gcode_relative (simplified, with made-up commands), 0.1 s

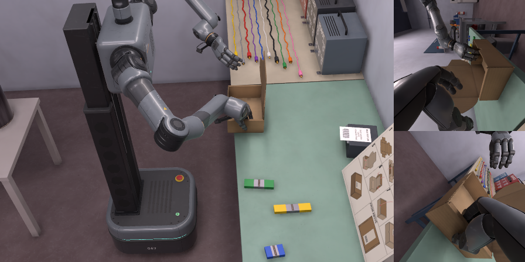R 487 -102 839, 27 1 -96, -1 100 1, 3, tips 17 36 123, 24 56 124, 6 56 124, -13 55 121. L 464 196 944, 81 -17 -56, 1 96 -28, 61, tips 17 -8 123, 27 -85 125, 6 -85 125, -16 -86 121. Base. Camera 410 -1507 2181, -6 72 -69, 100 2 -7

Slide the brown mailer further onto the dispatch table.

T1 G91 G1 X12.5 Y0.0 Z0.0 A0.0 B0.0 C0.0 S0.0
T2 G91 G1 X0.0 Y0.0 Z0.0 A0.0 B0.0 C0.0 S60.4
